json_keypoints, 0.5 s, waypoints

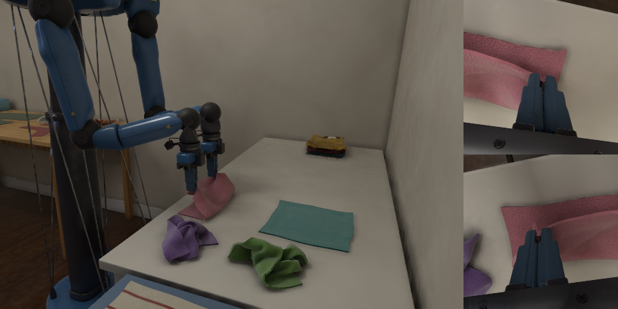R 437 -68 881, 4 1 -100, 1 100 1, 5. L 445 84 882, 4 0 -100, 1 100 0, 6. Base. Camera 905 -971 1287, -33 90 -28, 94 35 2
{"right": {"points": [432.6, -69.1, 1001.2, 437.0, -80.7, 881.2, 437.3, -56.2, 881.4]}, "left": {"points": [439.7, 83.5, 1001.5, 445.0, 96.6, 881.6, 444.8, 71.0, 881.6]}, "base": [0.0, 0.0, 0.000]}

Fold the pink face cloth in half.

{"right": {"points": [435.2, -70.1, 1003.2, 439.6, -79.6, 883.3, 439.8, -59.6, 883.4]}, "left": {"points": [441.7, 84.2, 1003.5, 446.9, 97.9, 883.6, 446.7, 71.1, 883.5]}, "base": [-0.1, 0.1, 0.000]}
